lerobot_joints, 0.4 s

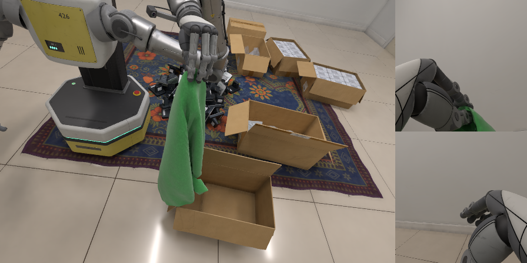R joints 16 32 -8 129 -139 59 -131, 539 -73 532, 27 71 -65, 93 -3 35, 104, tips 9 -10 133, 25 112 135, 7 113 135, -11 113 131. L joints 10 73 51 121 -127 85 -145, 496 534 828, 66 14 -74, -66 -38 -65, 0, tips 17 -41 135, 26 -54 136, 6 -54 136, -11 -51 132. Torso joints 236. Camera 868 533 1071, -65 6 -75, -7 99 14
{"right_j1.pos": 15.6, "right_j2.pos": 31.5, "right_j3.pos": -8.4, "right_j4.pos": 129.1, "right_j5.pos": -138.7, "right_j6.pos": 58.8, "right_j7.pos": -131.1, "right_grip.pos": 100, "right_thumb_x.pos": 8.8, "right_thumb_y.pos": -9.9, "right_thumb_z.pos": 133.1, "right_index_x.pos": 24.9, "right_index_y.pos": 112.2, "right_index_z.pos": 134.9, "right_middle_x.pos": 6.5, "right_middle_y.pos": 112.7, "right_middle_z.pos": 135.3, "right_ring_x.pos": -11.4, "right_ring_y.pos": 113.1, "right_ring_z.pos": 131.4, "left_j1.pos": 10.1, "left_j2.pos": 72.9, "left_j3.pos": 50.6, "left_j4.pos": 120.6, "left_j5.pos": -126.8, "left_j6.pos": 85.4, "left_j7.pos": -144.9, "left_grip.pos": 0, "left_thumb_x.pos": 16.9, "left_thumb_y.pos": -41.1, "left_thumb_z.pos": 134.8, "left_index_x.pos": 26.1, "left_index_y.pos": -54.5, "left_index_z.pos": 135.8, "left_middle_x.pos": 5.8, "left_middle_y.pos": -53.8, "left_middle_z.pos": 136.1, "left_ring_x.pos": -10.9, "left_ring_y.pos": -51.4, "left_ring_z.pos": 131.8, "t1.pos": 236.3}

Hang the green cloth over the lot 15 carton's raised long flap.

{"right_j1.pos": 15.4, "right_j2.pos": 31.5, "right_j3.pos": -8.4, "right_j4.pos": 129.1, "right_j5.pos": -138.8, "right_j6.pos": 58.7, "right_j7.pos": -131.2, "right_grip.pos": 100, "right_thumb_x.pos": 8.8, "right_thumb_y.pos": -9.9, "right_thumb_z.pos": 133.1, "right_index_x.pos": 24.9, "right_index_y.pos": 112.2, "right_index_z.pos": 134.9, "right_middle_x.pos": 6.5, "right_middle_y.pos": 112.7, "right_middle_z.pos": 135.4, "right_ring_x.pos": -11.4, "right_ring_y.pos": 113.0, "right_ring_z.pos": 131.4, "left_j1.pos": 5.3, "left_j2.pos": 71.5, "left_j3.pos": 57.6, "left_j4.pos": 109.3, "left_j5.pos": -130.3, "left_j6.pos": 83.5, "left_j7.pos": -153.8, "left_grip.pos": 0, "left_thumb_x.pos": 21.5, "left_thumb_y.pos": -77.0, "left_thumb_z.pos": 117.4, "left_index_x.pos": 19.9, "left_index_y.pos": -34.4, "left_index_z.pos": 125.8, "left_middle_x.pos": 5.7, "left_middle_y.pos": -41.3, "left_middle_z.pos": 129.3, "left_ring_x.pos": -10.9, "left_ring_y.pos": -51.3, "left_ring_z.pos": 131.7, "t1.pos": 237.6}
